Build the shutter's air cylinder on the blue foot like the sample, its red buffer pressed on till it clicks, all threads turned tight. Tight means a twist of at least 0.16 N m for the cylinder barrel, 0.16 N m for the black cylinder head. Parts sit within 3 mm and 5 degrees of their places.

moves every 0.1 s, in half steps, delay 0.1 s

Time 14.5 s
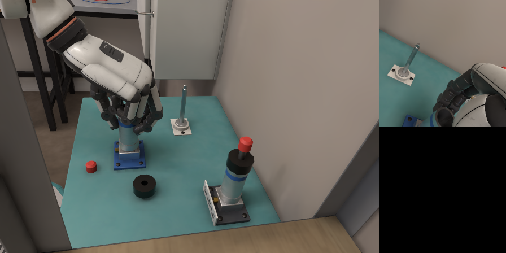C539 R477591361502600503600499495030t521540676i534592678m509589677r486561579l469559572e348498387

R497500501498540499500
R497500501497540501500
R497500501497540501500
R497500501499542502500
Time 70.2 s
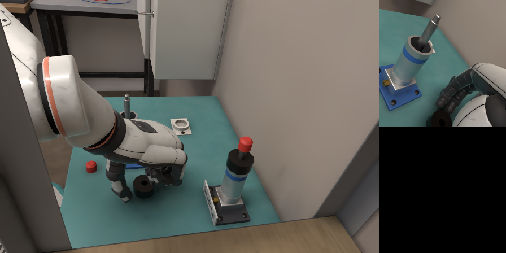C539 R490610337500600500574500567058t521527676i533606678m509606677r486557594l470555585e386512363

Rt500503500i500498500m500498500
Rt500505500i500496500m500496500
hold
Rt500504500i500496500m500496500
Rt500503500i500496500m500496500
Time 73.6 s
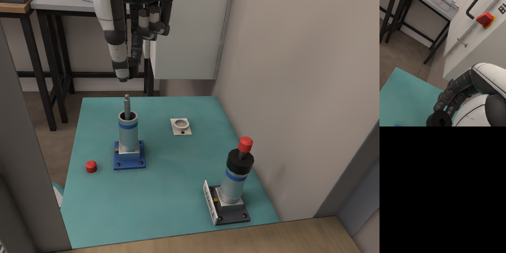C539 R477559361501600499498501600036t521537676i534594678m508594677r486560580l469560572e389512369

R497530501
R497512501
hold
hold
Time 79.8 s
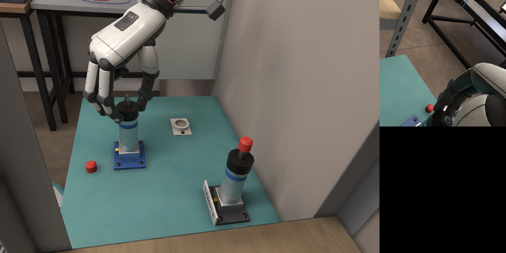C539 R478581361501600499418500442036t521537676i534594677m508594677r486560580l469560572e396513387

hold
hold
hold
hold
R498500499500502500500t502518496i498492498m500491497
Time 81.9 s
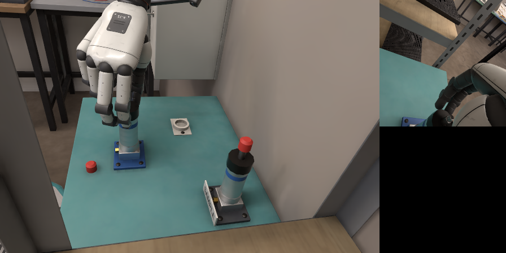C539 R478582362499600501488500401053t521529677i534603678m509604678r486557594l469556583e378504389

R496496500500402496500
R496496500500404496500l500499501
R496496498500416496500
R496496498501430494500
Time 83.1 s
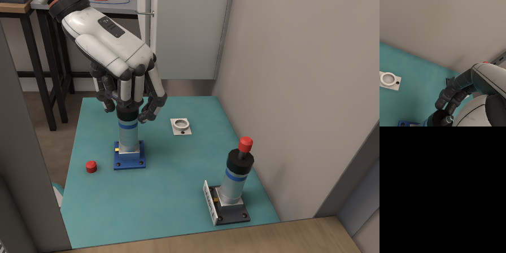C539 R477582362499600499599501486053t521529677i534603678m509604678r486557594l470555585e345498388

R499498497503454499500
R499500497503454499500
R501498498503450499500
R501498498502444501500
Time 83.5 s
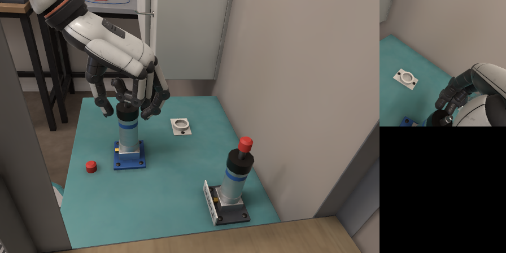C539 R477582362500600499598500522053t521529677i534603678m509604678r486557594l470555585e349498387

R501498498502442501500
R499500497502436501500
R498500499502426501500
R500500500502418501500
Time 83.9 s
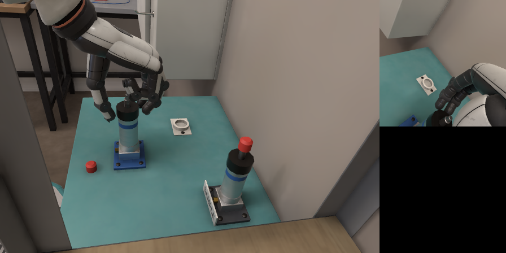C539 R477582362501600499572500570053t521529677i534603678m509604678r486557594l470555585e364501379

R500500500501414503500
R499500497501410503500
R501500498500412504500
R500500500500418504500
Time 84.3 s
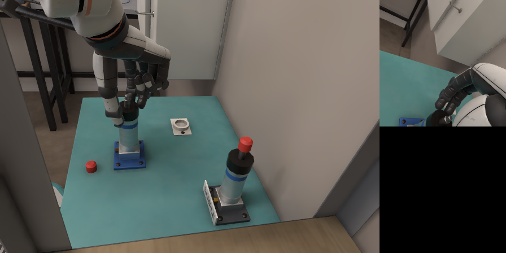C539 R477582362502600499521501598053t521529677i534603678m509604678r486557594l470555585e378506373

R499500502502430505500
R500500500502460505500
hold
R497498501
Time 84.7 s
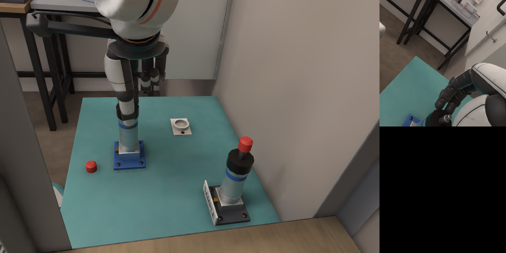C539 R478582362501600500479500598053t521529677i534603678m509604678r486557594l470555585e393514369

hold
R497498501499500502500
Rt500501500
Rt500505500i500496500m500496500
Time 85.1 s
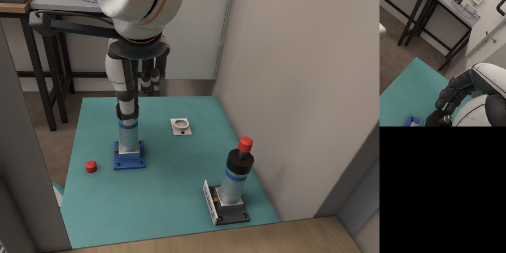C539 R477582362500600500479500598053t521529677i534603678m509604678r486557594l470555585e393514369

hold
R498500499t500505500i500496500m500496500
Rt500504500i500496500m500496500
Rt500499500i500496500m500496500
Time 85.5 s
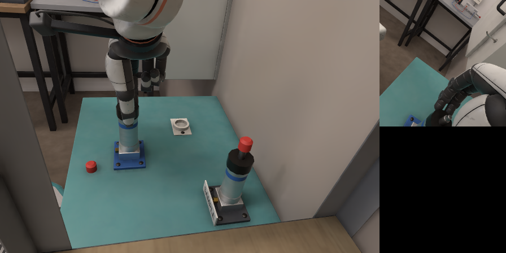C539 R478582362500600500479500598044t521534677i534599678m509599678r486557594l470555585e393514369

Rt500499500i500500501m500500501
R497498501500508500500t501511498i499497499m500497499r500500498l500500498
R497498501500520500500t502521495i499492498m499493497r500500496l501500496
R496498500500542500500t502526493i499488497m499489496r500500496
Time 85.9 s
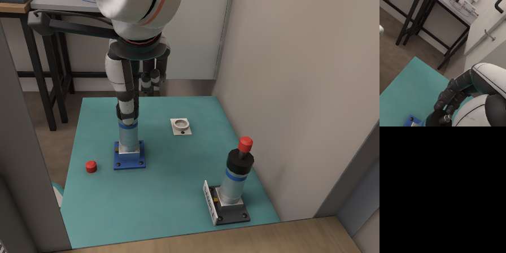C539 R478582362500600500484500599040t521536676i533597678m509597678r486557593l470555583e393514369

R497496501501566498500t502523494i499490498r500500496l501501496
R497496503501580498500t503521495m500491497r500500496l501501496
R495496502501588498500t503520496m500492498r500500496
R497496503500592496500t503518496i499492498m500493498r500501496l500501497
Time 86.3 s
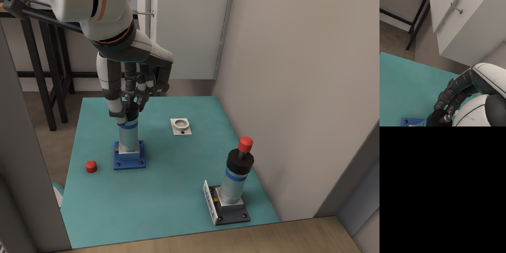C539 R477582361498600500534501594037t520537676i534596678m509596677r486557587l470556578e381507371

R497496503500588496500t503517496i499493498r500501496l500501497
R497496503500582496500t503515496i499494498m500494498r500501496l500501497
R497496503500576496500t503513497i499495499m500495499r500501496l500501497
R497496503498564495500
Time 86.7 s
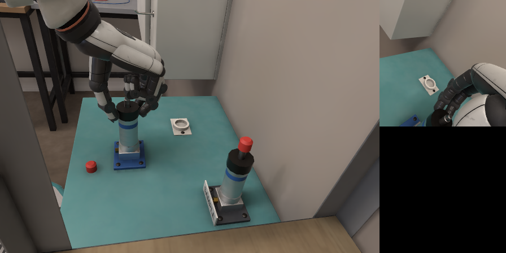C539 R477582361498600501584501554038t521537676i534596677m509596677r486558583l470558574e363500380

R498496504497556497500t503514497i499494499r499502498l500501498
R498498504498554499500l500501499
R498498504498552499500t502513497r499502499
R498498504499550497500
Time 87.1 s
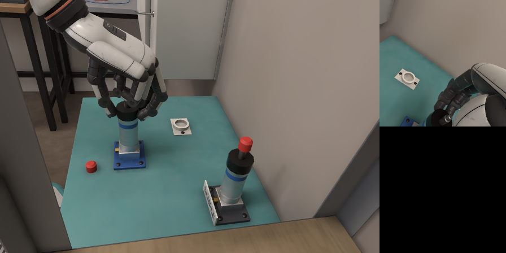C539 R477582362499600501600501509038t521537676i534596678m509596678r486559580l469559572e349498387

R498498504499548497500
R499498502498546499500
R499498502497544501500
R499498502497546501500
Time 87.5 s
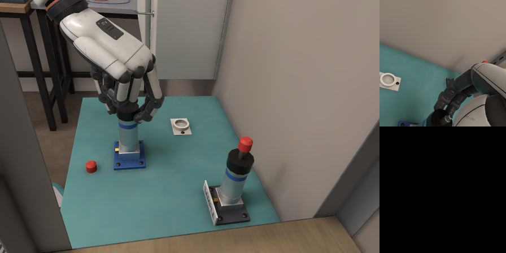C539 R477582362500600501597500478038t520537676i534596678m509596678r486560580l469559572e345498388

R499498502498548499500
R499498502500546500500
R499498502499546502500
R501498503499556502500
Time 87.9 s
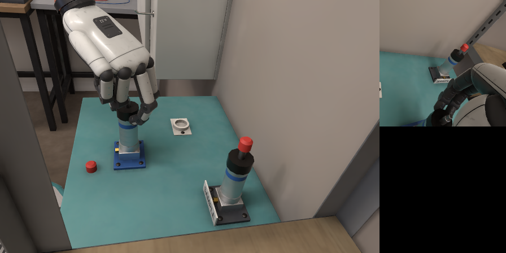C539 R477582362500600501581500441038t521537676i534596678m509596678r486560580l469559572e346498388

R501498503499570502500
R502498501499580502500
R502498501498588504500
R502498501498594504500
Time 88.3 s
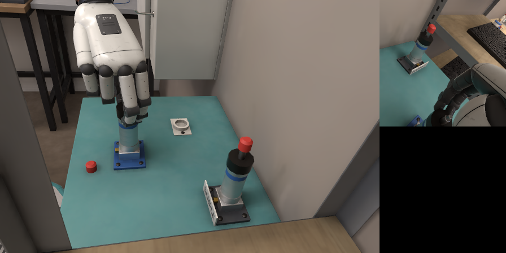C539 R477582362501600501542500409038t521537676i534596678m509596678r486560580l469559572e353499388

R503498499500596504500
R501498498500596504500
R501498498501594503500
R501498498501594503500
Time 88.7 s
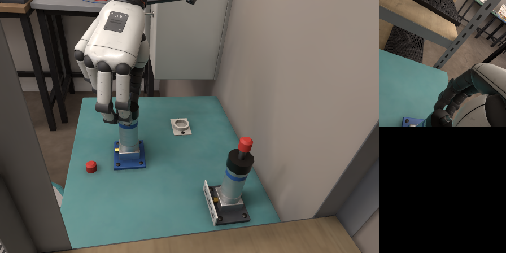C539 R477582362501600500471500404038t521536676i534596678m509596678r486560580l469559572e376503389

R501498498501586503500t503513498i499495499m500496499r500502499
R501498498503578503500
R499498497503570503500
R499498497502554501500t502512497m500496498
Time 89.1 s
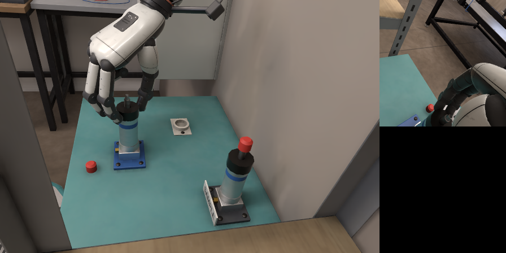C539 R478582362500600499421500439038t521537677i533596678m509596678r486561579l469559572e395513388

Rt502510498i499496499
R498498499502506501500t502509498m500497499
R498498499
hold
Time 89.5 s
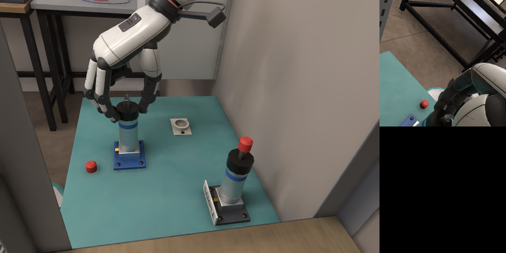C539 R478582362500600500411500455039t521537677i533597678m509597678r486561579l469559572e401517385

Rt501505499i500498499m500498499
Rt501500500i501500500m500499500
Rt500499500i500501500m500501500
Rt500498500i500502500m500502500
Rt500498500i499502500m500503500
Rt500498500i500503500m500503500
R498500499500494500500t500495500i500504500m500504500r500498505l501498504
R498500499500480500500t500496500l500498504
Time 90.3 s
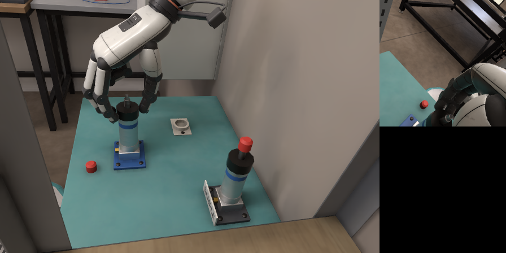C539 R478582362500600500411500454045t521534677i533600678m509600678r486561579l469559572e401517385

R498498499500460500500r500497510l501497508
R497496501499440497500m500501500r500499506l500499505
R497496501499424497500r500500505l501500505
R497496501499416497500r500500503l501500502
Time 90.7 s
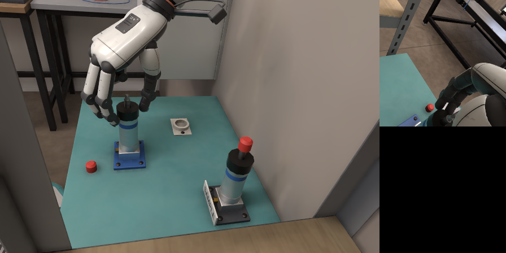C539 R478582362500600500433500426052t521530677i533603678m509603678r486558589l469556580e391510388

R497496501499410497500r500500503l501500502
R497494501499406497500l500500502
R496494500499402497500r500499502l500500502
R496496500499402497500
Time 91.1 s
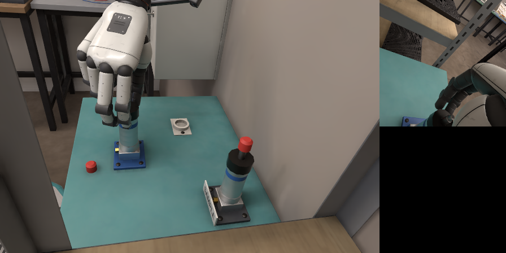C539 R478582362499600501488500401052t521530677i533603678m509603678r486558592l470556583e375503389

R496496500500402496500r500499502l501499501
R496496500501410494500
R496494498501424494500
R496496498500430496500
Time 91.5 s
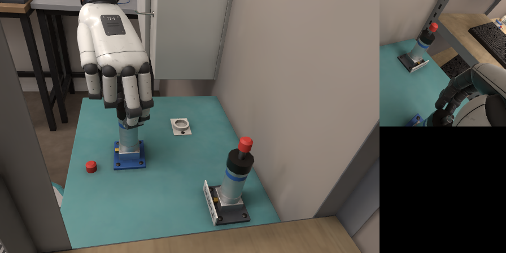C539 R477582362498600500557501418052t521530677i533603678m509603678r486557594l470555584e354499388

R498496499500436496500
R499496497502448496500
R497496497502454496500
R497498497502456496500
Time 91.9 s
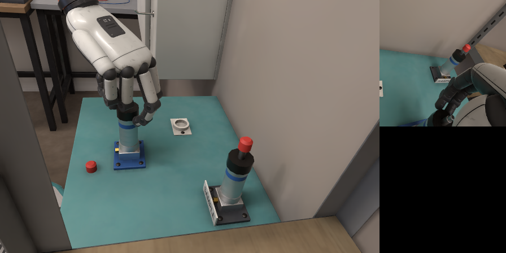C539 R477582362499600500589501454052t521530677i533603678m509603678r486557594l470555584e346498388

R499498497501456498500
R499498497501454498500
R499498497501454498500
R499498497501454498500
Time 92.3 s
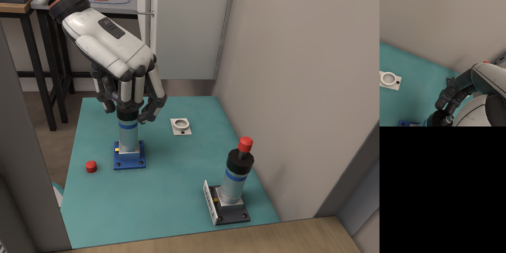C539 R477582362499600499600501491052t521530677i533603678m509603678r486557594l470555584e346498388

R500498500503454499500
R500498500503452499500
R501498498503448499500
R499498497502444501500
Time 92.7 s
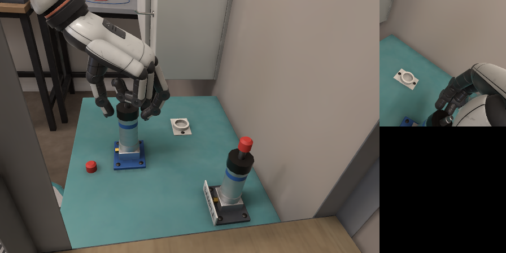C539 R477582362500600499596500527052t521530677i533603678m509603678r486557594l470555584e353499385

R498498499502440501500
R500500500502432501500
R501500498502422501500
R501500498501416503500
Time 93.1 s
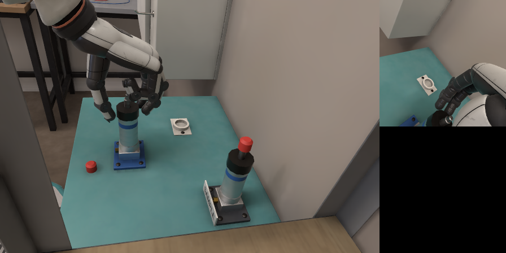C539 R477582362501600499577500564052t521530677i533603678m509603678r486557594l470555584e362500380

R498500499501410503500
R500500500501412503500
R500500500502414505500
R500500500502420505500
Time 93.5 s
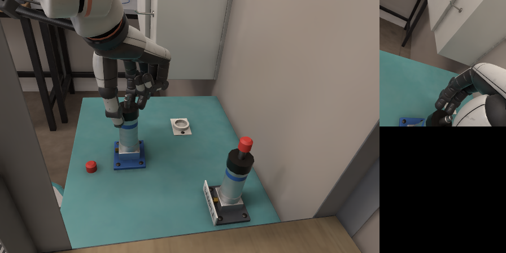C539 R477582362502600499521501598052t521530677i533603678m509603678r486557594l470555584e380507372

R500500500500442504500
R499500502500476504500
hold
hold
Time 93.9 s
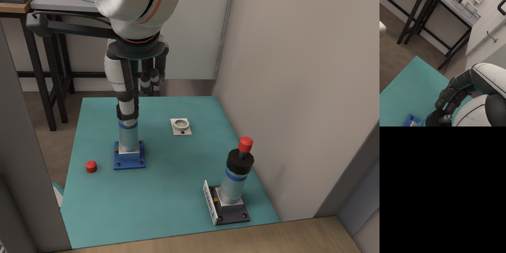C539 R478582362502600500479500598052t521530677i533603678m509603678r486557594l470555584e393514369

hold
hold
hold
hold
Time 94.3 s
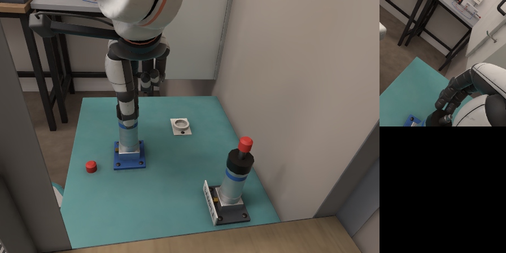C539 R477582362500600500479500598052t521530677i533603678m509603678r486557594l470555584e393514369

R496498500t500504500i500497500m500497500
Rt500506500i500495500m500495500
Rm500495500
Rt500505500i500495500m500495500
Rt500501500i501500500m501500500
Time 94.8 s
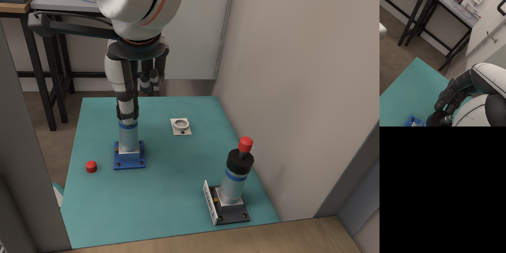C539 R477582362500600500479500598042t521535677i533598678m509598678r486557594l470555584e393514369

R498498499500502500500t501506498i500498499m500498499r500500498l500500499
R498498499500512500500t501513497i499495499m500495498r500500496l500500496
R497498501500528500500t501517495i499493498m499493497r500500496l501501496
R497498501500552500500t502519495i499491498m500492497r500500496l501501496
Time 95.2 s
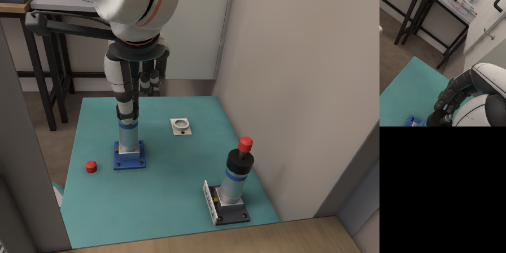C539 R477582361500600500486500599038t521537676i534597678m509596677r486557591l470555582e392514369

R497496501501572498500i499492498r500500496l501501496
R497496503499582497500t502519496i499491498m500492498r500500496
R497496503499590497500r500501496l500501497
R497496503500592496500r500501496l500501497
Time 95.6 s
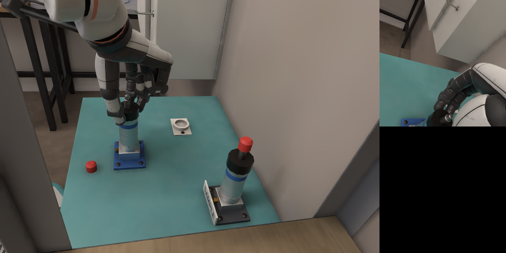C539 R477583362498600500540501592037t521538676i534596677m509596677r486557586l470557577e380506372

R496496500500586496500t502518496i498492499r499501496l500501497
R497498501500580496500t502516496i499493499m500494498r499501496l500501497
R497498501498572495500t502514496
R497498501497560497500t501513497i499494499m500495499r500502498l500501498
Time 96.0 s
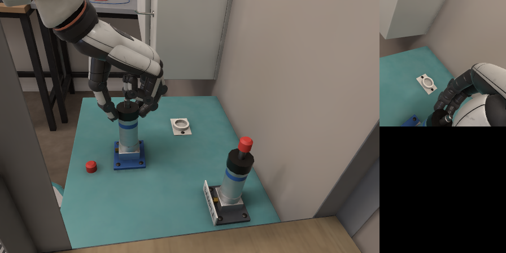C539 R477582362498600501587501550037t521538676i534596678m509596677r486558582l469558574e361500381

R497498501497556497500t501512498i499495499l500501499
R497498501497554497500t501511498m500495499r500502499
R497498501498550499500r499502499
R499498502498548499500t501510498m500496499
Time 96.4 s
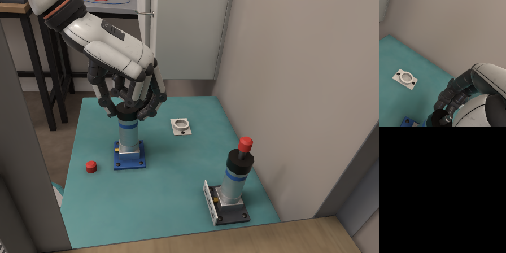C539 R477582362500600501600500510037t521538676i534597678m509597678r486560580l469559572e350498386

R499498502498546499500t501509498i499495499
R497500501498544499500t501508498
R499500502497546501500i499496499
R499498502497548501500
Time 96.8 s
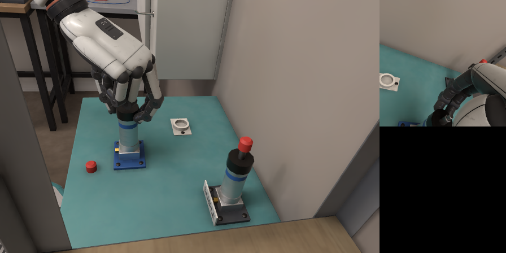C539 R477582362500600501597500475038t521538676i534597678m509597678r485561580l469559572e345498388

R498498499499548502500i499495499
R498500499499548502500t502510498
R500500500497550501500
R500498500497560501500t501510498
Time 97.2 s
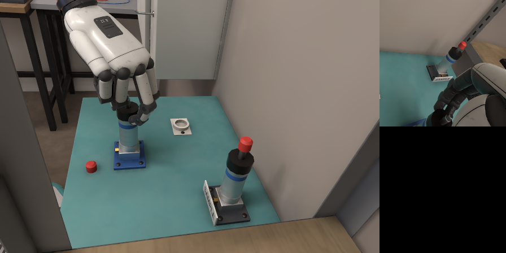C539 R477582362500600501581500441038t522538676i534597678m509596678r485561580l469559572e345498388

R500498500499572502500
R500500500499580502500
R500500500498590504500
R500498500500596504500
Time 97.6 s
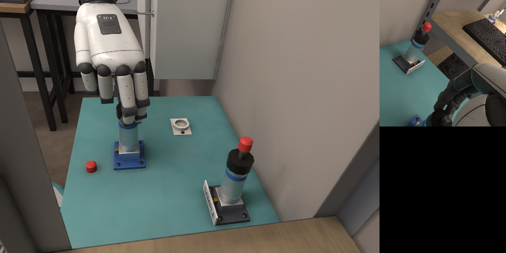C539 R477582362502600500537500407038t522537676i534597678m509596678r485561580l469559572e355499388

R500500500500598504500
R499500497500598504500
R499500497503594503500t500510498
R499500497503588503500
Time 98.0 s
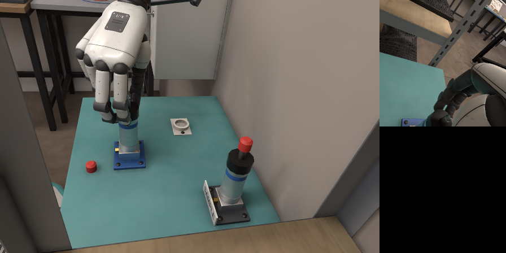C539 R478582362501600499464500407038t522537677i534596678m509596678r485561580l469559572e378504389

R498500499503582503500
R498500499503574503500t500509498i499497499m500498499
R498500499503566503500
R498500499504542502500
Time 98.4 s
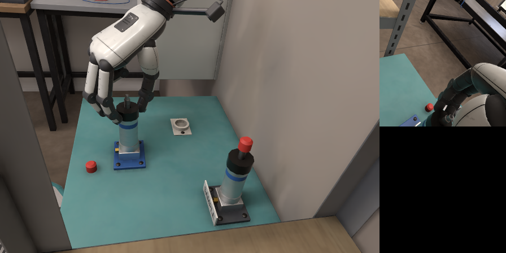C539 R477582362501600499417500444038t522536677i534596678m509596678r485561580l469559572e396514387

R498500499502514501500
R496498500502502501500t501510498i500496499m500496499
Rt501511498i500495499
Rt500509498i499496499m500497499
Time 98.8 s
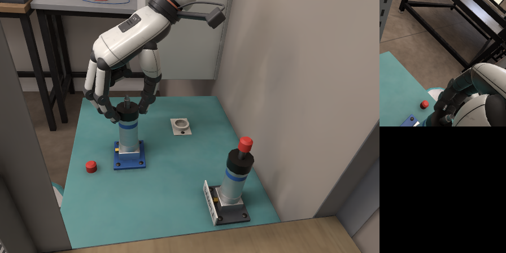C539 R478582362500600500411500455038t521537677i534596678m509596677r485561580l469559572e401517385

R498498499t500504500i499499500m500499500
Rt500499500i499501500m500501500
Ri500502500m500502500
Rt500498500i500502500m500502500
Rt500498500i500503500m500503500
Rt500495500i500505500m500505500r500499501l500499501
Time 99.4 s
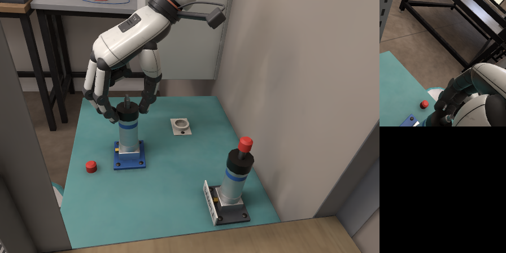C539 R478582362500600500411500455043t521534677i534599678m509598678r485561580l469559572e401517385

R498500499500488500500i500504500r501497504l501498505
R496500498500472500500r501496506l501498504
R497498501500452500500m500501500r500498508l501498508
R497496501498432499500l500499505
